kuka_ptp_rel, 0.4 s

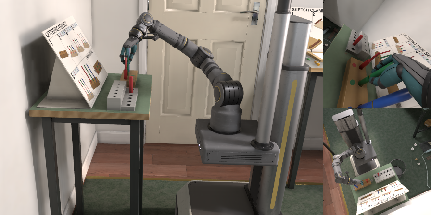R joints 75 73 117 76 -41 83 -43, 491 -90 87, 13 20 -97, 51 83 24, 7, tips 12 29 104, 18 50 105, 3 47 105. Torso joints 267. Base. Camera 371 1404 472, -2 -93 -37, -100 1 4

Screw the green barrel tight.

PTP_REL {A1 6.51, A2 -0.99, A3 -0.64, A4 9.46, A5 -2.44, A6 -9.16, A7 8.87}
GRIP(0.0)
